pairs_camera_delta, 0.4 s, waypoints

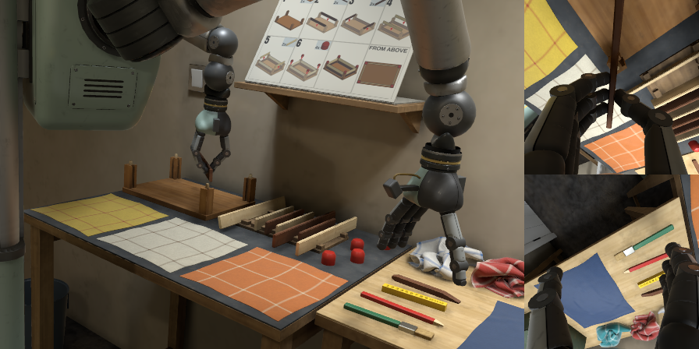R 261 132 881, -9 97 24, -47 -25 85, 126, tips 0 -75 145, 23 74 147, 0 74 147, -23 74 147. L -139 -24 1418, -14 95 26, 96 7 25, 2, tips 0 11 145, 23 -10 147, 0 -9 147, -23 -9 146. Base. Camera 480, 9 -97 -24

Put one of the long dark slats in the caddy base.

R: position x=+0 y=+0 z=+0 rotation rx=+0.0 ry=+0.0 rz=-0.1 | L: position x=-43 y=-11 z=+44 rotation rx=+2.5 ry=-24.8 rz=-4.8 grip=-2 thumb thumb_x=+0 thumb_y=-20 thumb_z=-11 index index_x=+0 index_y=+12 index_z=-5 middle middle_x=+0 middle_y=+12 middle_z=-5 ring ring_x=+0 ring_y=+11 ring_z=-5 | base forward=+0 left=+0 turn_left=+0.0
